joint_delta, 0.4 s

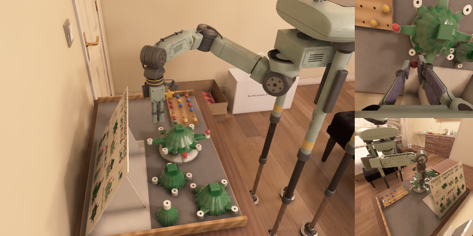R joints 44 108 -83 95 109 -95 46, 737 53 148, -1 0 -100, -11 99 0, 17. Torso joints 598. Base. Camera 798 901 756, -13 -80 -59, -99 16 0

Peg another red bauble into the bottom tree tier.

R391499466396484503567494 T501 B500500500
